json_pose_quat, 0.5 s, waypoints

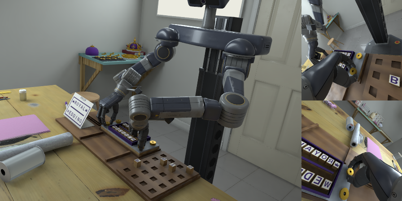R 461 -151 51, 6 0 -100, 100 -6 6, 19, tips 15 30 124, 24 65 125, 6 64 125, -10 42 57, -21 41 52. L 467 94 50, -4 -5 -100, 70 72 -6, 19, tips 16 -30 123, 24 -64 125, 6 -64 124, -10 -41 56, -21 -41 51. Base. Camera 1062 742 530, -66 -69 -32, -74 66 10
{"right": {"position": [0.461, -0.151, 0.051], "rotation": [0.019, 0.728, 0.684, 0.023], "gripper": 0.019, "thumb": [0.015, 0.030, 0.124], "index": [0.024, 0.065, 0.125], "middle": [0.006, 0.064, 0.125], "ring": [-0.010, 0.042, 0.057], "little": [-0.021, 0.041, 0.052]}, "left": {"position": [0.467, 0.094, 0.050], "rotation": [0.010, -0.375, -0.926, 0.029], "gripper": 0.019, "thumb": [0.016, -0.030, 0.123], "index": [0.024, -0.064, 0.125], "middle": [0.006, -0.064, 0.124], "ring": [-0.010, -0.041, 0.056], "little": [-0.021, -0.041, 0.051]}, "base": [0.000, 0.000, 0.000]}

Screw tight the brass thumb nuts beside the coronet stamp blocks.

{"right": {"position": [0.461, -0.150, 0.050], "rotation": [0.016, 0.532, 0.846, 0.024], "gripper": 0.025, "thumb": [0.015, 0.027, 0.124], "index": [0.024, 0.068, 0.125], "middle": [0.006, 0.067, 0.125], "ring": [-0.010, 0.041, 0.057]}, "left": {"position": [0.466, 0.095, 0.051], "rotation": [0.006, -0.135, -0.990, 0.029], "gripper": 0.024, "thumb": [0.016, -0.028, 0.123], "index": [0.024, -0.067, 0.125], "middle": [0.006, -0.066, 0.124], "ring": [-0.010, -0.040, 0.057], "little": [-0.021, -0.040, 0.052]}}
